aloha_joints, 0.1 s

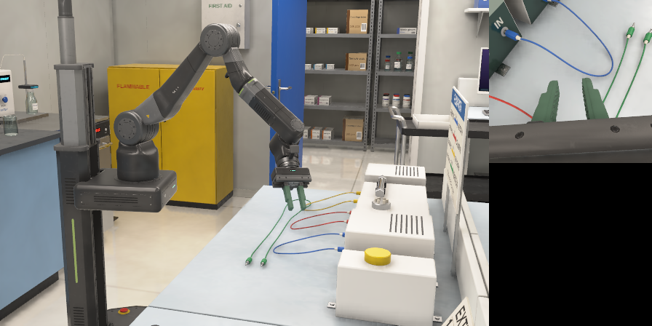R joints 17 54 76 115 -41 99, 620 -275 103, 22 -68 -70, -93 -36 7, 28. Torso joints 481. Base. Camera 637 -1873 598, -10 97 -22, 99 11 1
[0.288, 0.941, 1.327, 2.007, -0.713, 1.724, 0.26, 0.481, 0.000, 0.000, 0.000]

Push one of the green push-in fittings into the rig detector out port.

[0.370, 0.963, 1.307, 2.005, -0.733, 1.776, 0.26, 0.481, 0.000, 0.000, 0.000]
